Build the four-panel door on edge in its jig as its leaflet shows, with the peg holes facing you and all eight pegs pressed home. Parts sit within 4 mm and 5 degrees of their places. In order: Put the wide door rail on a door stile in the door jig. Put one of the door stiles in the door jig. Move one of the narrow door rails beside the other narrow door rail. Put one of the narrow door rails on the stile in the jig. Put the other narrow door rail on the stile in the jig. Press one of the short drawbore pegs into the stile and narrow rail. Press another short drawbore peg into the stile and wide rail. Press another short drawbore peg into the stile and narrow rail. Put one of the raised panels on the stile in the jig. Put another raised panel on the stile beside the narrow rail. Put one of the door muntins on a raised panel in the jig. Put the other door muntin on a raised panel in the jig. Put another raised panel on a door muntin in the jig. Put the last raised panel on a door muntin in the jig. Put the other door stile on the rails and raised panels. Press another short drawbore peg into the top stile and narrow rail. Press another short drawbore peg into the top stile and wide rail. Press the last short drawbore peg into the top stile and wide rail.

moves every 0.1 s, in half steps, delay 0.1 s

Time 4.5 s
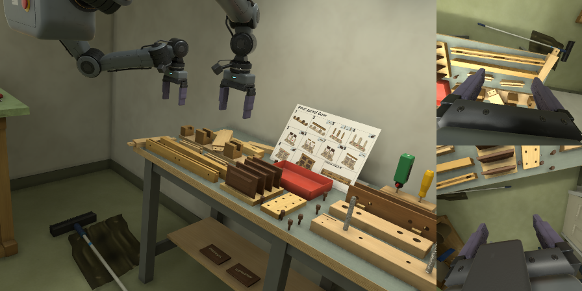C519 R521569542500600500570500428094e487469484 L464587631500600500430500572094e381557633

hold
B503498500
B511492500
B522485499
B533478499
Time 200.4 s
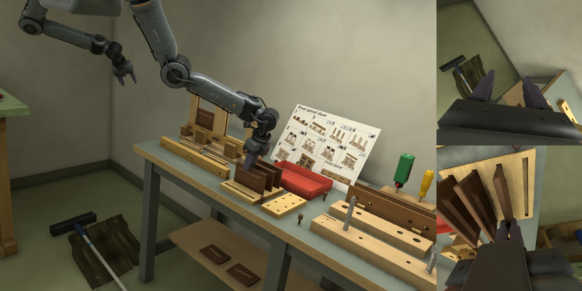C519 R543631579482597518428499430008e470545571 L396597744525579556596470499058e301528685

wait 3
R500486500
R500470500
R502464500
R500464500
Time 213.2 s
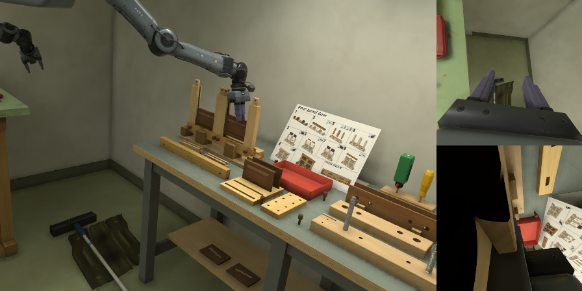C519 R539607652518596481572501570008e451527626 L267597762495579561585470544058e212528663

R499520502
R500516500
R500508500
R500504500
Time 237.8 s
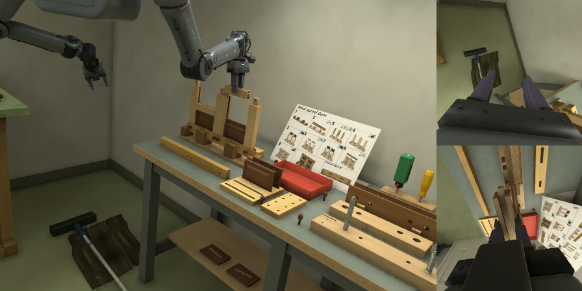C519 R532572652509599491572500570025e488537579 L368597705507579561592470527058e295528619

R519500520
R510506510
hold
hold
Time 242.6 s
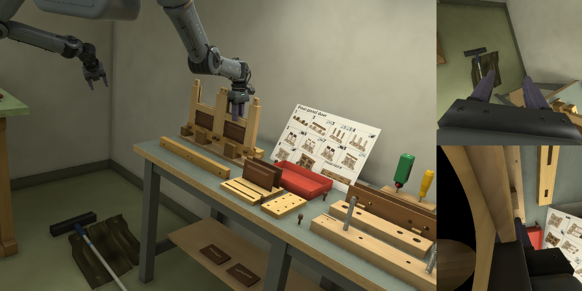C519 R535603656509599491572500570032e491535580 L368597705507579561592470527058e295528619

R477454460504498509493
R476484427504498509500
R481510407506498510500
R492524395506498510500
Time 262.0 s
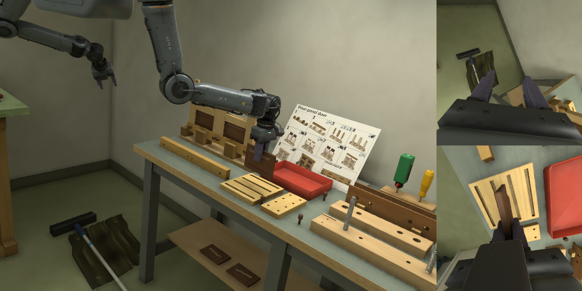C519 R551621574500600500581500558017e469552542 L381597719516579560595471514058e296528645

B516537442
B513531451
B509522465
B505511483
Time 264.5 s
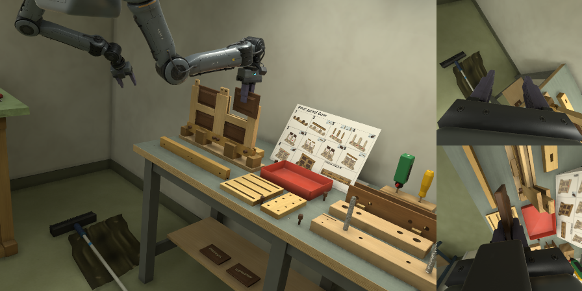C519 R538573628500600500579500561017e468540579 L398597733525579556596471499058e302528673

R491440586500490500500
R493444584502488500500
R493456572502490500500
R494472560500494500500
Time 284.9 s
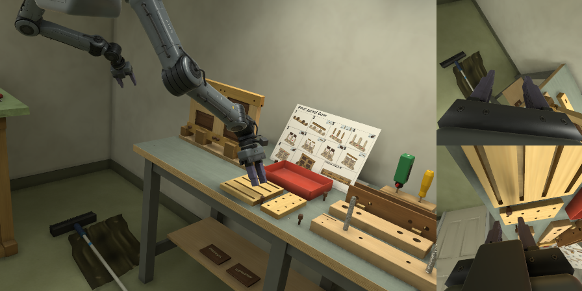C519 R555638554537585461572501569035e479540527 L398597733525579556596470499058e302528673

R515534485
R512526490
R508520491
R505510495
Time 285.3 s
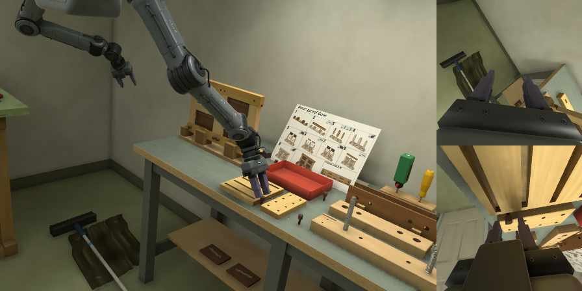C519 R558645551537585462572500570035e481540533 L398597733525579556596470499058e302528673

hold
hold
R500500500500500500465
R500500500
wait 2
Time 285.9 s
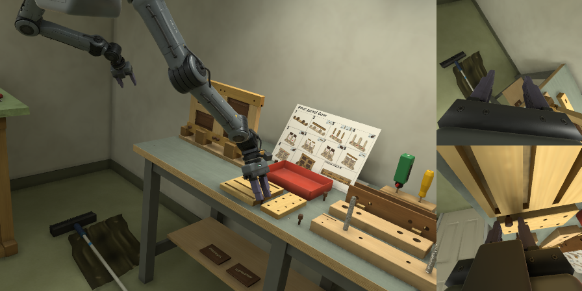C519 R558646550537584462572500570035e481540534 L398597733525579556596470499058e302528673

hold
hold
hold
hold
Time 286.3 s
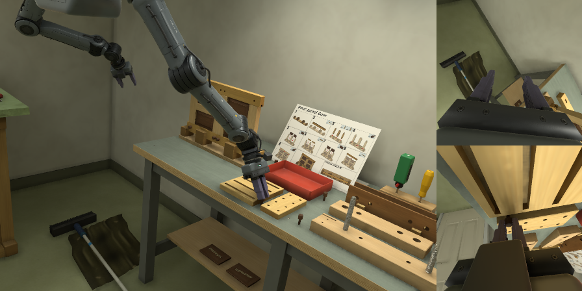C519 R558646551537585462572500570014e481540534 L398597733525579556596470499058e302528673

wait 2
R500492500
R500482502
R500464502505504497500
R499444506510510492500e477502442
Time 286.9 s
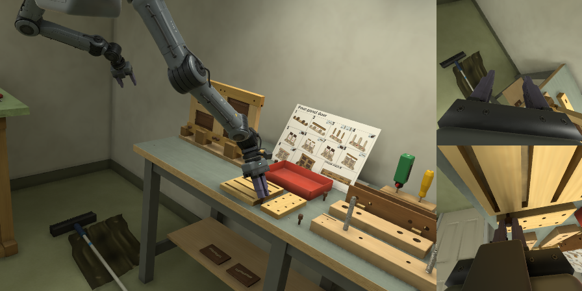C519 R558643551537585462572499569014e480540529 L398597733525579556596470499058e302528673

R493422513515512489500
R487408522517514485500
R481404533519516486500
R472410545521518486500
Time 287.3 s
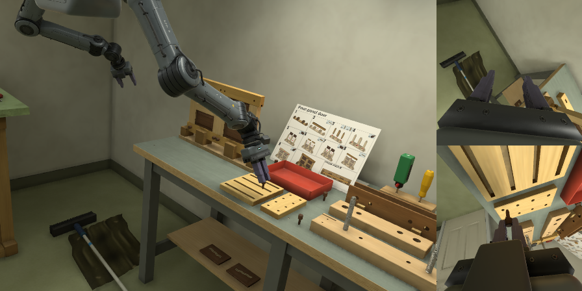C519 R556625555542585468578484561014e473540515 L398597733525579556596470499058e302528673

R464420558521516486500
R460428567521516486500
R456436575523516486500
R451444580523516486500
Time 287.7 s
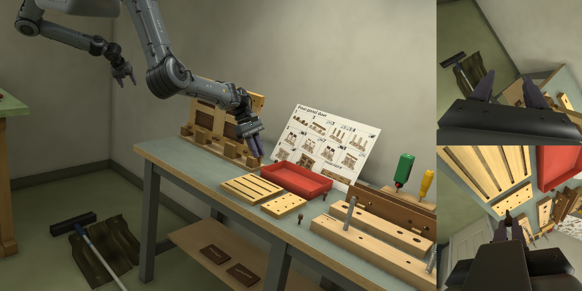C519 R548607568548584477582466547014e468540511 L398597733525579556596470499058e302528673

R449452581525516487500
R448458585525514489500
R445464587525514489500
R447468589527514489500
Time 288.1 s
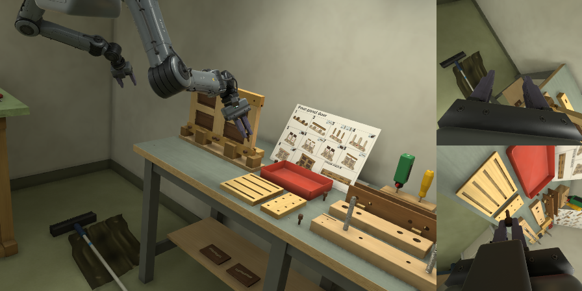C519 R537597587554583487582451530014e474538512 L398597733525579556596471499058e302528673

R447474589526514491500
R442478592526512491500
R442480592528512492500
R443484590528512493500
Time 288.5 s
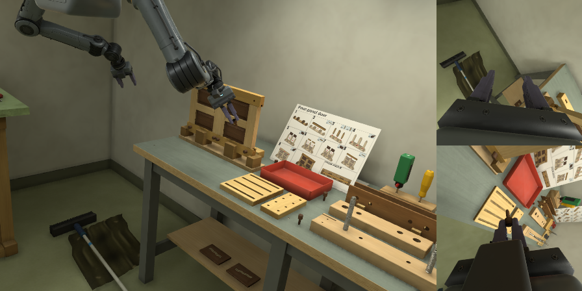C519 R525591607561580497579440510014e486534521 L398597733525579556596471499058e302528673

R441486590528512493500
R443488590528512493500
R442488592530510494500
R438490591529510496500
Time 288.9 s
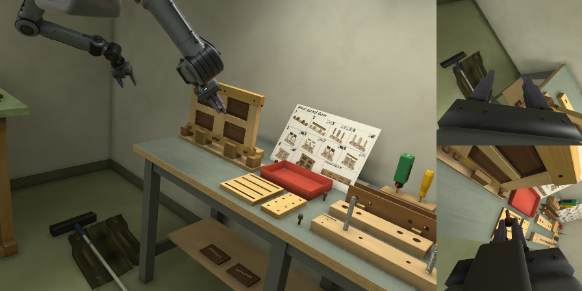C519 R512588627566575508575435489014e495529539 L398597733525579556596471499058e302528673

R441490590529510496500
R440488592529510496500
R443488590531508498500
R440488592531508498500
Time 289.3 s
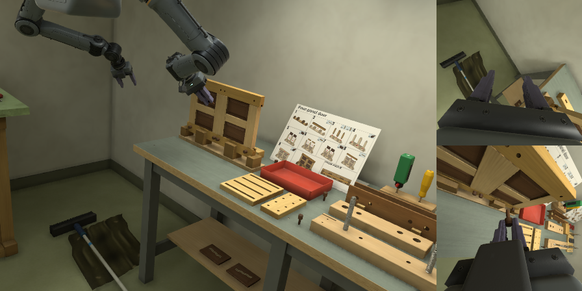C519 R499585648570569520571437468014e496526561 L398597733525579556596471499058e302528673

R441488590531508498500
R440486592531506500500
R440488592531506500500
R440488592531506500500
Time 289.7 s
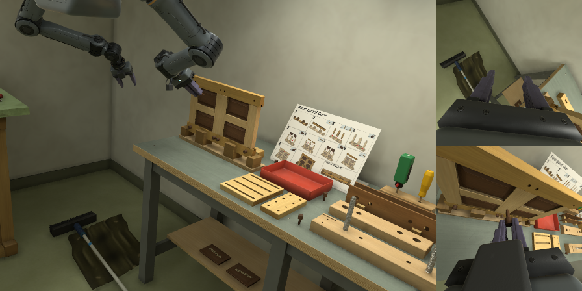C519 R487583668572562531568447450014e489525581 L398597733525579556596471499058e302528673

R447486591531504500500e438502571
R456488585528504502500
R471492570522502502500
R487494554516500501500
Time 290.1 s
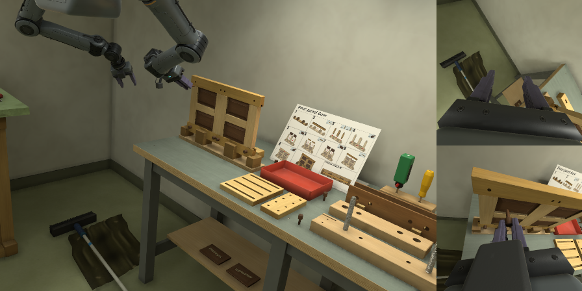C519 R476580688573554541566460436014e476525594 L398597733525579556596471499058e302528673

R500496541512500500500
R504498531510500500500
R505500517506500501500
hold
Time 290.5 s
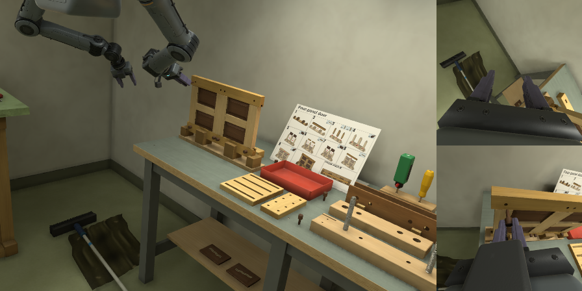C519 R476579697573551546566466433014e471526597 L398597733525579556596471499058e302528673

hold
hold
hold
R502500500
R505498503500500498500
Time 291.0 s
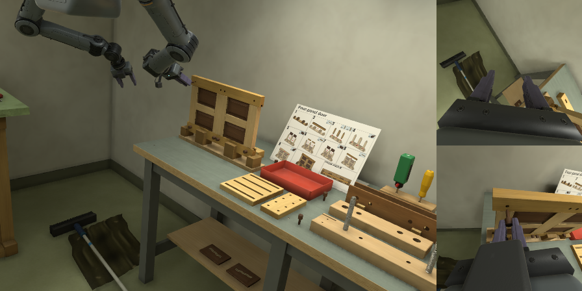C519 R476579697573551546566466433014e471526597 L398597733525579556596470499058e302528673

R509498506
R507498507
R507500507
R507500507
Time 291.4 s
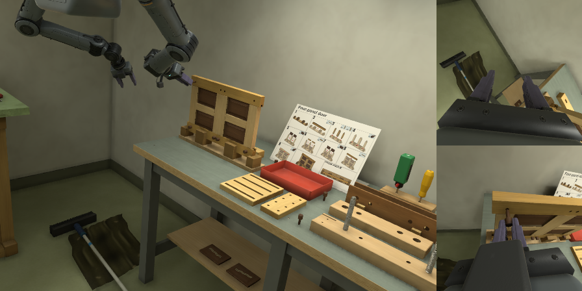C519 R478579698573550546566466433014e471526597 L398597733525579556596470499058e302528673

R505500505
R505500505
R505500505
R505500507
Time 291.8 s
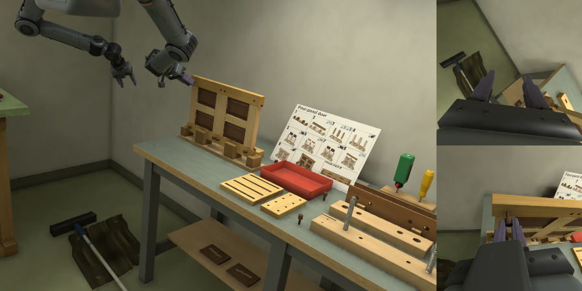C519 R479579699573550546566466433014e470526597 L398597733525579556596470499058e302528673

R507500507
R507500507
R505500505
R507500507
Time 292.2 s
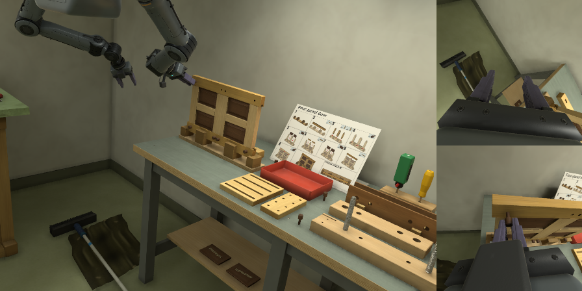C519 R480579701573550546565466433014e470526597 L398597733525579556596470499058e302528673

R507500507
hold
hold
R502500500
R504500503497500504500
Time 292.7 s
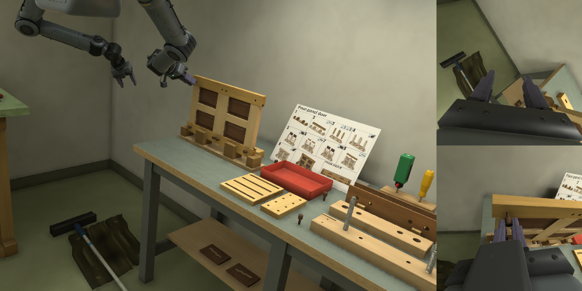C519 R481579701573550546565466433014e469526598 L398597733525579556596470499058e302528673

R507498507495500505500
R509498508495500505500
R511498508
R511500508
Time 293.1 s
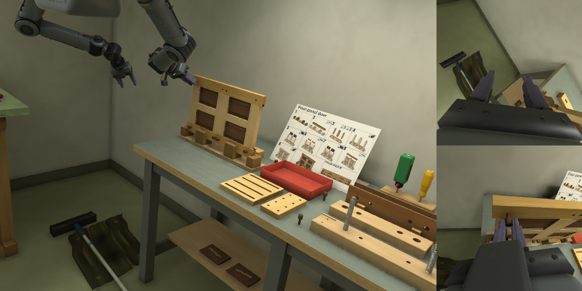C519 R482579703572554544567466434014e469527597 L398597733525579556596471499058e302528673

R510500510500500500500
R512500511
R514500511
R516500513
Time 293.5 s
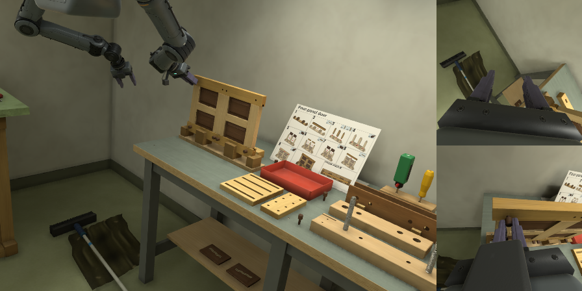C519 R483579704572554544567466434014e468527598 L398597733525579556596471499058e302528673

R516500513500500500500
R516500513
R517502516
R519500516
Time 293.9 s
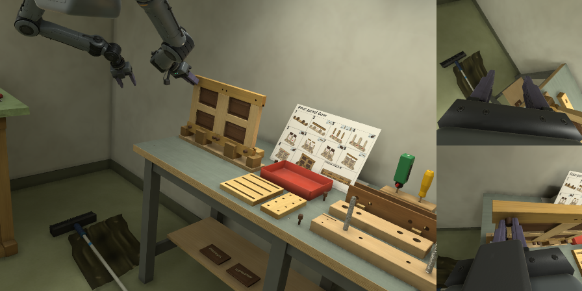C519 R484579705572555543566466434014e467526599 L398597733525579556596471499058e302528673

R516500513
hold
hold
R502500500502498498500
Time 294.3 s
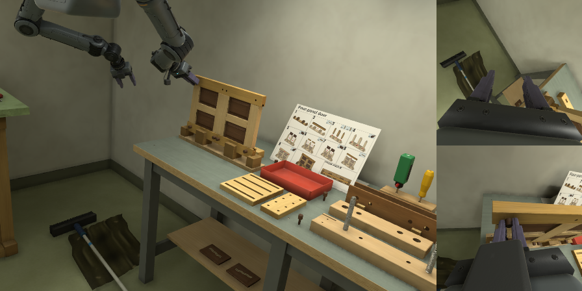C519 R485579705572555543566465433015e467526599 L398597732525579556596471499058e302528673

R490500488505498495500
R485500485505500495500
R483502484505500495500
R491500492
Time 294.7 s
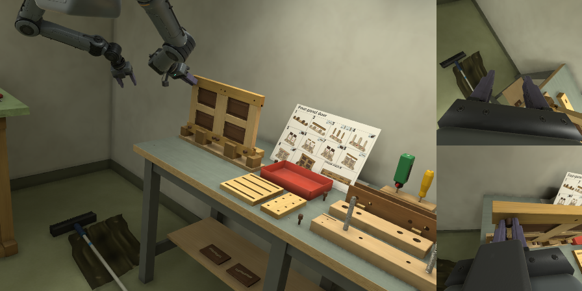C519 R482579702573551545565466433015e469527598 L398597733525579556596470499058e302528673

hold
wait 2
R500500500500500500514
R498498500
R487490491
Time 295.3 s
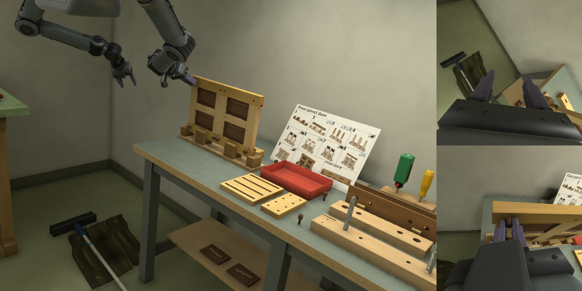C519 R481579702573550546566465433015e469527598 L398597733525579556596470499058e302528673

R477482481
R476480467499500504500
R480480449496502507500
R493492415490502508500
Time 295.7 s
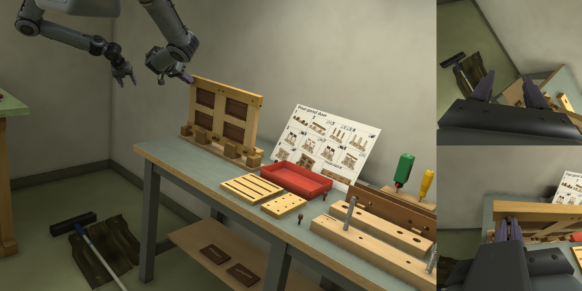C519 R477576695572554545567467433009e475526595 L398597733525579556596470499058e302528673

R510504400487500512500
R522512394489502514500
R526516391489502514500
R530516392487502514500
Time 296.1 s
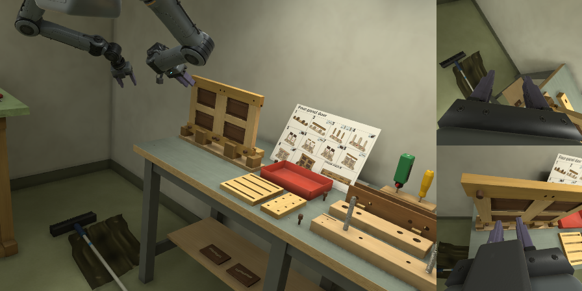C519 R480577672566564540570468436029e489526579 L398597733525579556596470499058e302528673

R532516392487502516500
R530518394487500516500
R528518393487500514500
R528516395489502514500
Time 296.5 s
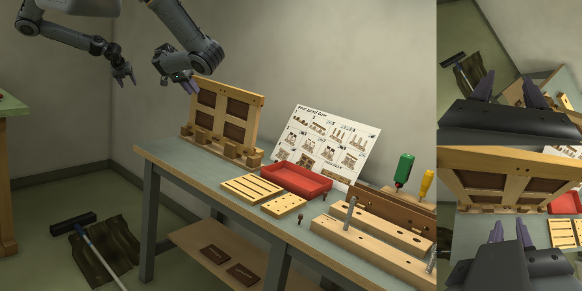C519 R486581648557575533573471439029e494530555 L398597733525579556596470499058e302528673

R530516396489502514500
R528516393489500514500
R527514397489500514500
R526514403489502512500
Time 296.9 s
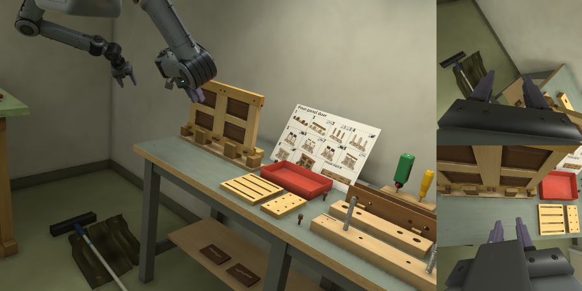C519 R492584625548584526577475441029e483537526 L398597733525579556595470499058e302528673

R527514410489502512500
R527512408489500512500
R526514403489500512500
R529514400489502512500
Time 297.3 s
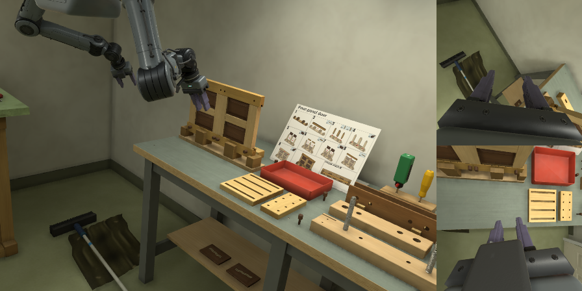C519 R498586604539590519579478443029e451546510 L398597733525579556596470499058e302528673

R532514396489502514500
R530516394487502514500
R528516393487502514500
R530514396489502514500
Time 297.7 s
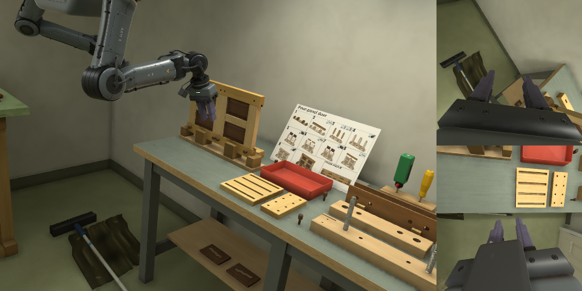C519 R504589580529595511581481444029e419550520 L398597733525579556596470499058e302528673

R527514397489502514500
R527514399487502514500
R527514397487502516500e520508521
R527514399489502516500e532508515
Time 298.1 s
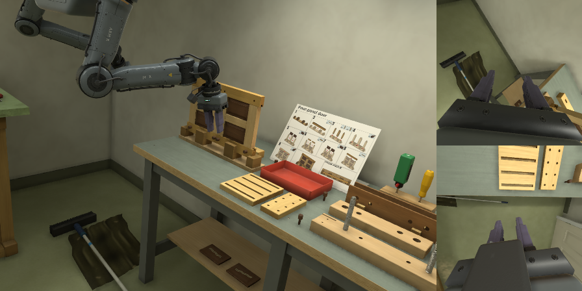C519 R510592556518598502582486445029e415551530 L398597733525579556596470499058e302528673

R528512402489502514500e538508506
R529512400489500514500e544508495
R529512398489500516500e550506486
R529512398489502516500
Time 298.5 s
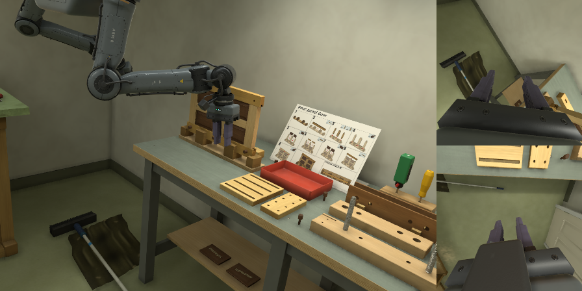C519 R516595532507600493584491446029e424553530 L398597733525579556596470499058e302528673

R527510397487502514500
R527510397487500514500
R528512395489500516500
R528510395489500514500
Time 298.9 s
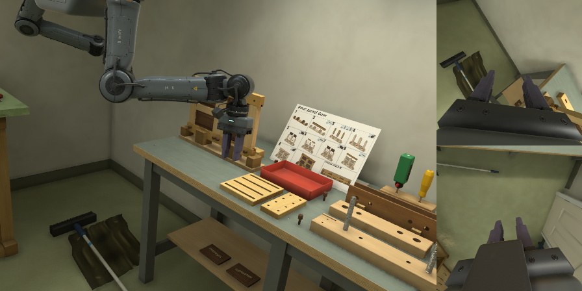C519 R521598509495599485584496446029e435552524 L398597733525579556596470499058e302528673

R527508397487502514500
R522508413489500512500
R517506436492500509500
R509504465
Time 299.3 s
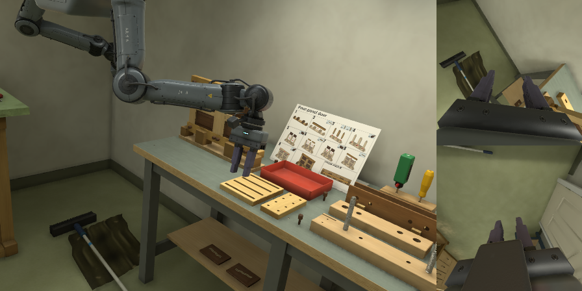C519 R526599490486596478584500446029e446550517 L398597733525579556596470499058e302528673

R503500486498500502500
R500500498
hold
hold
B502496505
